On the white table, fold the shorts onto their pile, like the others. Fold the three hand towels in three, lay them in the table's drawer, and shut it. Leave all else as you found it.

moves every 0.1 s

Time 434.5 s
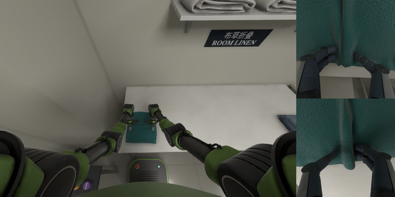C555 R516743338500600499501501600032t500478641i512527645m488527644e543640289 L465743338500600500499500400030t500521641i512474644m488474644e456646281 E500555

Rt500516496m500484497 Lt500486497i500514498
Rt500502503i500494501m500494501 L500500499t500498503i500506501m500506501
R501501498t500496505i500500502m500499502 L500501499t500503505i500502502m500502502
Rt500494505i500501502m500501502 L500502498t500503503i500501501
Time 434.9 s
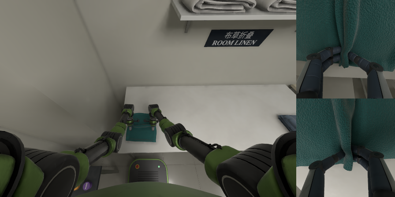C555 R516743338500600499501501600008t500490640i512515644m488516644e543640288 L465743338500600500499500400014t500513641i512482645m488482645e456646280 E500555

R501503498t500495504m500501502 Lt500502503m500501501
Rt500495504i500502502m500502502 Lt500503502i500500501m500500501
Rt500495503
Lt500504502i500500501
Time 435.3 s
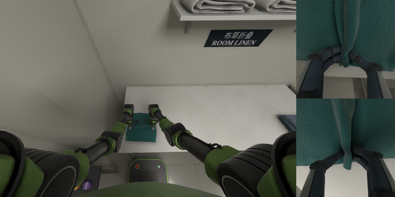C555 R516743338500600500501500600011t500488642i512516645m488516645e543640289 L465743339500600500499500400016t500514643i512481646m488482646e456646281 E500555

Rt500491503i500505502m500505502 L500503498t500507503i500497501m500497501
R501503497t500484504i500511502m500512502 Lt500514503i500491501m500491501
R501503497t500480503i500515501m500516501 L500502498t500518503i500487501m500487501
R501503497t500480503i500515501m500515501 Lt500517502i500488501m500487501
Rt500482502i500513501m500512501 Lt500516501i500490500m500489500
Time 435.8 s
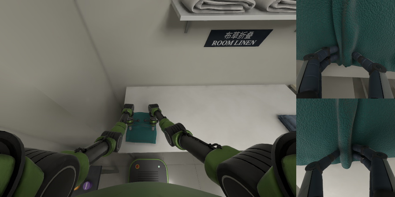C555 R516743338500600499501501600035t500475644i512527646m488528646e543640289 L465743339500600500499500400037t500526644i512471647m488472647e456646281 E500555

R501503497t500484502i500510501m500509501 Lt500514501i500493500m500492500
Rt500487501i500507500m500507500 Lt500511501i500495500m500494500
R501503497t500494501i500503500m500503500 Lt500502501i500501500m500501500
R501503497t500510499i500492499m500492499 Lt500490499i500508499m500508499
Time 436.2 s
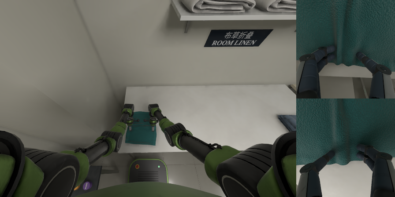C555 R516743338500600499501501600054t500464645i512535646m488535646e543640289 L465743339500600500499500400052t500535645i512466646m488466646e456646281 E500555

Rt500524495i500482497m500482497 Lt500477494i500518496m500518496
Rt500534488i500474493m500474493 Lt500467488i500525493m500525493
Rt500529488i500477493m500477493 Lt500473490i500522494m500521494
Rt500514495i500486497m500486497 Lt500487496i500513497m500513497
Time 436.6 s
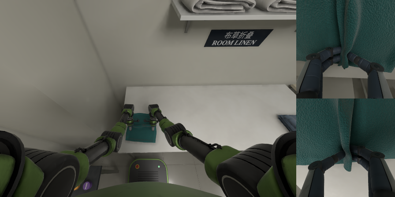C555 R517743337500600499501501600004t500493637i512514641m488513641e543640288 L465743338500600500499500400009t500510638i512484643m488483643e456646281 E500555

R500500499t500503502i500494501m500494501 L500500499t500496501i500507499m500508499
R501501498t500498504i500499502m500499502 L500501498t500501503i500503500m500504500
R501503498t500497503i500500501m500500501 L500503498t500503504i500501501m500502501
R501504498t500497503i500500501m500500501 Lt500503503i500501501m500501501
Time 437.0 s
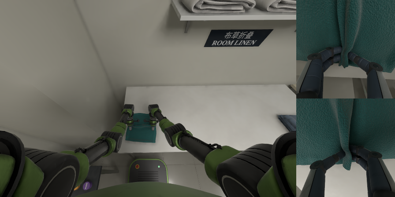C555 R516743338500600500501500600005t500491640i512513644m488513644e543640288 L465743338500600500499500400013t500513641i512483645m488482645e456646281 E500555

Rt500495503i500501501m500501501 L500503499t500503503i500500501m500501501
R501503498t500494504i500502502m500502502 Lt500503502m500500501
R501503498 Lt500503502
Rt500492503i500504501m500504501 L500503498t500505502i500498501m500499501
Rt500488503i500508501m500508501 Lt500508502i500496501m500496501
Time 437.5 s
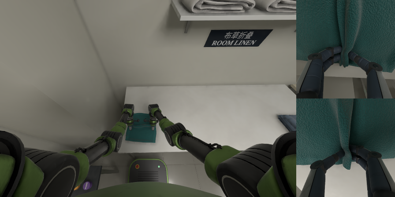C555 R516743338500600500501500600008t500489642i512514645m488514645e543640289 L465743339500600500499500400015t500515643i512482646m488482646e456646281 E500555

R501503497t500486503i500510501m500510501 Lt500510503i500494501m500494501
R501502497t500486504i500509502m500510502 Lt500510503i500494501m500494501
Rt500487504i500508502m500508502 L500503498t500510503i500494501m500494501
Rt500487503i500507501m500507501 Lt500511503i500495501m500495501
